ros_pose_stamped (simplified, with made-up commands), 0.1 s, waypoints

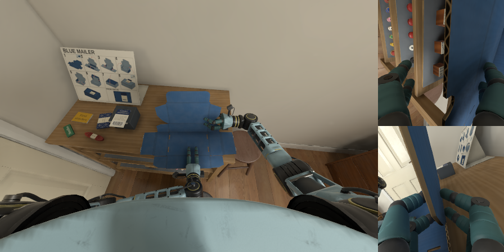R 490 -85 885, 6 100 -4, 92 -7 -39, 3, tips 19 -13 127, 19 5 125, -19 12 127, -19 -4 124. L 315 -19 756, 73 0 -68, 68 1 73, 112, tips 19 74 127, 19 -56 134, -19 -56 134, -19 74 127. Base. Head 0 58. Camera 120 0 1424, 53 0 -85, 0 -100 0
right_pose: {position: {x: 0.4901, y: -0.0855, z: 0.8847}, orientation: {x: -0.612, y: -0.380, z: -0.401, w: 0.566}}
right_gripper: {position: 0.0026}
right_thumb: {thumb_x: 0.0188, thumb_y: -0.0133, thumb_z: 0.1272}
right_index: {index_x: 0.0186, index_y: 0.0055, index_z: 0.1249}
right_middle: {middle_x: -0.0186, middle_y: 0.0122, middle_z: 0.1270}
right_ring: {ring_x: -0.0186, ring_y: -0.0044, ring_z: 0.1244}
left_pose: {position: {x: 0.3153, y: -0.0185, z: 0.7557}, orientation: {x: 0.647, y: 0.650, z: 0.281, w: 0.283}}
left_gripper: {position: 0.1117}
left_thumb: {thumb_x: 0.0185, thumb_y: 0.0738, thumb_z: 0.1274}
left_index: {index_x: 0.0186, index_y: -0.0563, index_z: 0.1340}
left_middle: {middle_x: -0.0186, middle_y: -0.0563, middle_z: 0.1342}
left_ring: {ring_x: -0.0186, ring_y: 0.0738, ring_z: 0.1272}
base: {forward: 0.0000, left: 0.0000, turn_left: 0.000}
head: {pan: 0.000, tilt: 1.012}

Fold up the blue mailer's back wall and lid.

right_pose: {position: {x: 0.4702, y: -0.0890, z: 0.8723}, orientation: {x: -0.551, y: -0.512, z: -0.444, w: 0.486}}
right_gripper: {position: 0.0000}
right_thumb: {thumb_x: 0.0188, thumb_y: -0.0114, thumb_z: 0.1262}
right_index: {index_x: 0.0186, index_y: 0.0015, index_z: 0.1229}
right_middle: {middle_x: -0.0186, middle_y: 0.0042, middle_z: 0.1230}
right_ring: {ring_x: -0.0186, ring_y: -0.0014, ring_z: 0.1224}
left_pose: {position: {x: 0.3158, y: -0.0177, z: 0.7495}, orientation: {x: 0.654, y: 0.653, z: 0.272, w: 0.270}}
left_gripper: {position: 0.0995}
left_thumb: {thumb_x: 0.0184, thumb_y: 0.0625, thumb_z: 0.1323}
left_index: {index_x: 0.0186, index_y: -0.0559, index_z: 0.1348}
left_middle: {middle_x: -0.0186, middle_y: -0.0559, middle_z: 0.1343}
left_ring: {ring_x: -0.0186, ring_y: 0.0570, ring_z: 0.1343}
base: {forward: 0.0004, left: 0.0004, turn_left: -0.001}
head: {pan: 0.003, tilt: 1.011}
